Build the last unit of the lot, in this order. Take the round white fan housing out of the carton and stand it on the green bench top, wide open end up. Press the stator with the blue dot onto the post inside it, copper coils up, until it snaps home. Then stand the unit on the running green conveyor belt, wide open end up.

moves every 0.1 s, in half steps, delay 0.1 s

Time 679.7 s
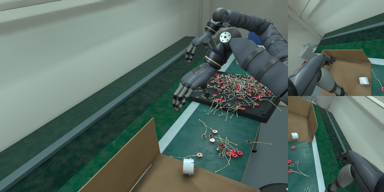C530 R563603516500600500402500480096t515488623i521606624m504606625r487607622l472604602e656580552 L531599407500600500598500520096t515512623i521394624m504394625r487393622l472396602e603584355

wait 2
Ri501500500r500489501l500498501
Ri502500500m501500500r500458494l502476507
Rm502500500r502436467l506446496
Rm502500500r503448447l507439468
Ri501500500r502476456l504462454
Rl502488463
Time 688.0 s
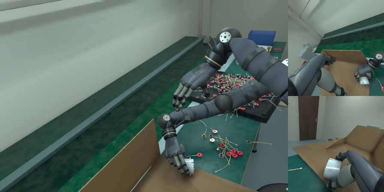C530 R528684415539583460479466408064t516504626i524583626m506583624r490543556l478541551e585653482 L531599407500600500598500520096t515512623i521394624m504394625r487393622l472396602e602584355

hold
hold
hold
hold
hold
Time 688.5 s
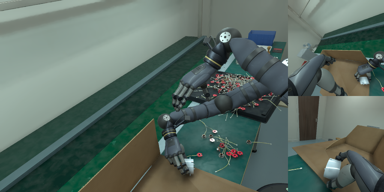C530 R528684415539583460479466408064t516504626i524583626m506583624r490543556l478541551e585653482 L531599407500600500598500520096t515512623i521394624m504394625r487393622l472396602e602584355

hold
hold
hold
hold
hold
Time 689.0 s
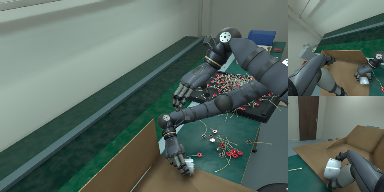C530 R528684415539583460479466408064t516504626i524583626m506583624r490543556l478541551e585653482 L531599407500600500598500520096t515512623i521394624m504394625r487393622l472396602e602584355

hold
hold
hold
hold
hold
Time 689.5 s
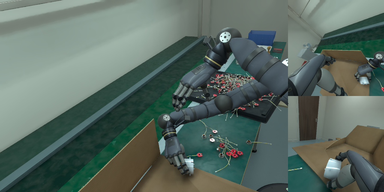C530 R528684415539583460479466408065t516504626i524583626m506583624r490543556l478541551e585653482 L531599407500600500598500520096t515512623i521394624m504394625r487393622l472396602e602584355

hold
hold
hold
hold
hold
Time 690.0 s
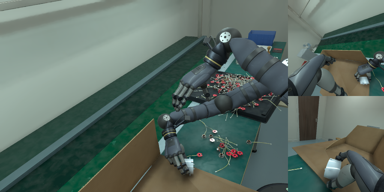C530 R528684415539583460479466408065t516504626i524583626m506583624r490543556l478541551e585653482 L531599407500600500598500520096t515512623i521394624m504394625r487393622l472396602e602584355

hold
hold
hold
hold
hold
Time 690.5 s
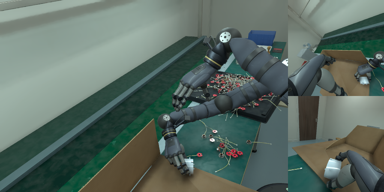C530 R528684415539583460479466408065t516504626i524583626m506583624r490543556l478541551e585653482 L531599407500600500598500520096t515512623i521394624m504394625r487393622l472396602e602584355

hold
hold
hold
hold
hold
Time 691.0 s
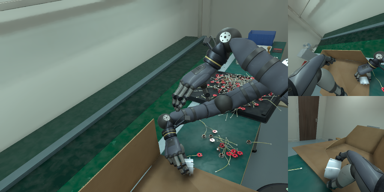C530 R528684415539583460479466408065t516504626i524583626m506583624r490543556l478541551e585653482 L531599407500600500598500520096t515512623i521394624m504394625r487393622l472396602e602584355

hold
hold
hold
hold
hold
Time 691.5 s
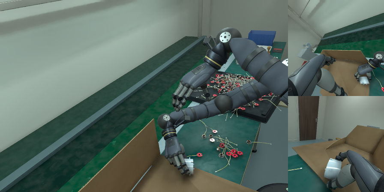C530 R528684415539583460479466408065t516504626i524583626m506583624r490543556l478541551e585653482 L531599407500600500598500520096t515512623i521394624m504394625r487393622l472396602e602584355

hold
hold
hold
hold
hold
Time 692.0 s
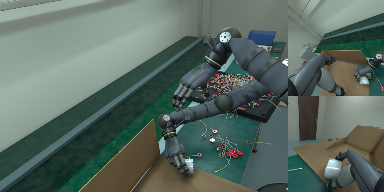C530 R528684415539583460479466408065t516504626i524583626m506583624r490543556l478541551e585653482 L531599407500600500598500520096t515512623i521394624m504394625r487393622l472396602e602584355

hold
hold
hold
hold
hold
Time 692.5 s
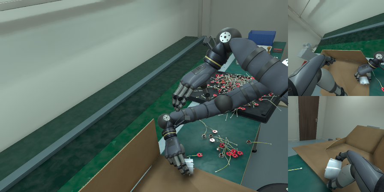C530 R528684415539583460479466408065t516504626i524583626m506583624r490543556l478541551e585653482 L531599407500600500598500520096t515512623i521394624m504394625r487393622l472396602e602584355

hold
hold
hold
hold
hold
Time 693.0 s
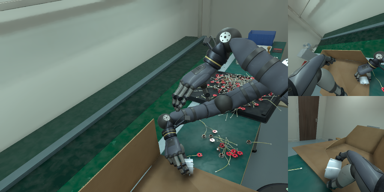C530 R528684415539583460479466408065t516504626i524583626m506583624r490543556l478541551e585653482 L531599407500600500598500520096t515512623i521394624m504394625r487393622l472396602e602584355

hold
hold
hold
hold
hold
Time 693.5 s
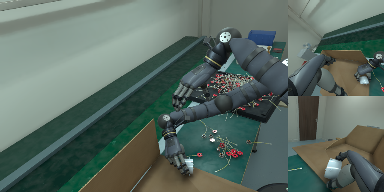C530 R528684415539583460479466408065t516504626i524583626m506583624r490543556l478541551e585653482 L531599407500600500598500520096t515512623i521394624m504394625r487393622l472396602e602584355

hold
hold
hold
hold
hold
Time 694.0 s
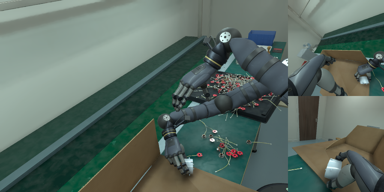C530 R528684415539583460479466408065t516504626i524583626m506583624r490543556l478541551e585653482 L531599407500600500598500520096t515512623i521394624m504394625r487393622l472396602e602584355

hold
hold
hold
hold
hold
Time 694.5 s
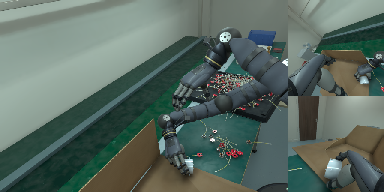C530 R528684415539583460479466408065t516504626i524583626m506583624r490543556l478541551e585653482 L531599407500600500598500520096t515512623i521394624m504394625r487393622l472396602e602584355

hold
hold
hold
hold
hold
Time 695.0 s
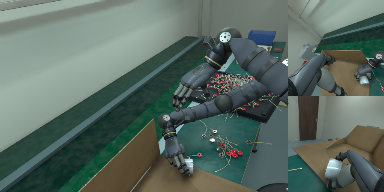C530 R528684415539583460479466408065t516504626i524583626m506583624r490543556l478541551e585653482 L531599407500600500598500520096t515512623i521394624m504394625r487393622l472396602e602584355

hold
hold
hold
hold
hold
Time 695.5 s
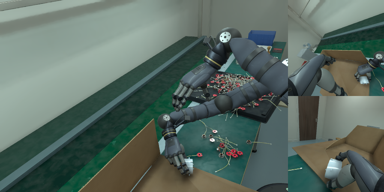C530 R528684415539583460479466408065t516504626i524583626m506583624r490543556l478541551e585653482 L531599407500600500598500520096t515512623i521394624m504394625r487393622l472396602e602584355

hold
hold
hold
hold
hold
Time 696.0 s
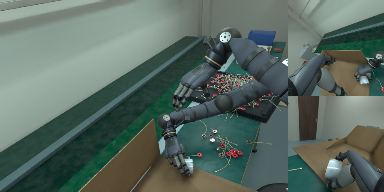C530 R528684415539583460479466408064t516504626i524583626m506583624r490543556l478541551e585653482 L531599407500600500598500520096t515512623i521394624m504394625r487393622l472396602e602584355

hold
hold
hold
hold
hold
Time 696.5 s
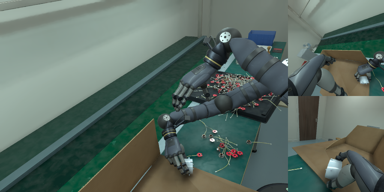C530 R528684415539583460479466408065t516504626i524583626m506583624r490543556l478541551e585653482 L531599407500600500598500520096t515512623i521394624m504394625r487393622l472396602e602584355

hold
hold
hold
hold
hold
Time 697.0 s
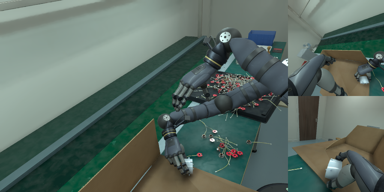C530 R528684415539583460479466408064t516504626i524583626m506583624r490543556l478541551e585653482 L531599407500600500598500520096t515512623i521394624m504394625r487393622l472396602e602584355

hold
hold
hold
hold
hold
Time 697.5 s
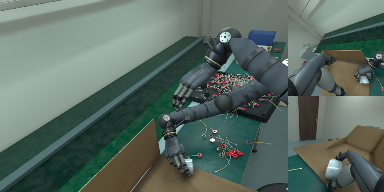C530 R528684415539583460479466408064t516504626i524583626m506583624r490543556l478541551e585653482 L531599407500600500598500520096t515512623i521394624m504394625r487393622l472396602e602584355

hold
hold
hold
hold
hold
